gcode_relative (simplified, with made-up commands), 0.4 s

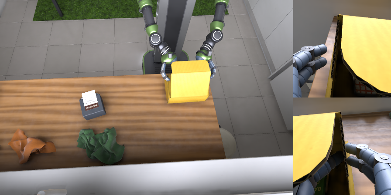R 480 -105 134, 94 1 -35, 1 -100 1, 0, tips 0 -4 143, 12 12 146, -12 14 145. L 477 96 135, 93 1 -36, 1 -100 0, 47, tips 0 32 145, 12 -32 146, -12 -32 146. Base. Camera 987 -281 1040, -40 3 -92, 6 100 1

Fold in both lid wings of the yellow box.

T2 G91 G1 X-29.3 Y-1.6 Z0.8 A1.6 B-0.2 C-2.0 S47.2
